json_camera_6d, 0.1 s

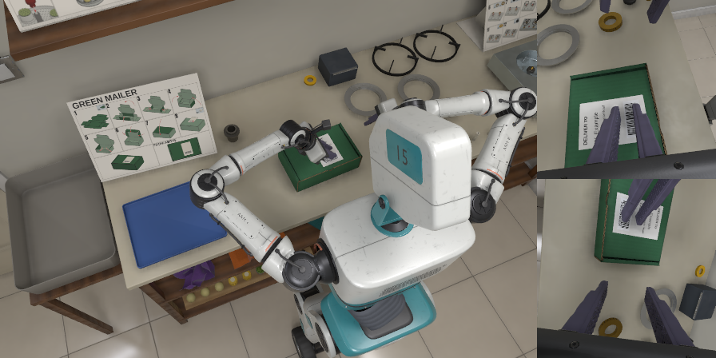R 336 -149 1339, -16 10 98, -37 -93 3, 60. L 208 -90 1399, 54 16 82, 40 81 -42, 20. Base. Camera 1280, -2 -48 -87
{"right": {"position": [0.336, -0.149, 1.339], "rotation": [-0.915, 0.361, -0.182, -0.372, -0.928, 0.033], "gripper": 0.060}, "left": {"position": [0.208, -0.090, 1.399], "rotation": [0.735, -0.562, -0.379, 0.405, 0.812, -0.420], "gripper": 0.020}, "base": [0.000, 0.000, 0.000]}

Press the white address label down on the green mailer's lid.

{"right": {"position": [0.336, -0.149, 1.340], "rotation": [-0.915, 0.361, -0.181, -0.372, -0.928, 0.033], "gripper": 0.060}, "left": {"position": [0.208, -0.085, 1.408], "rotation": [0.735, -0.563, -0.378, 0.403, 0.811, -0.425], "gripper": 0.020}, "base": [0.000, 0.000, 0.000]}
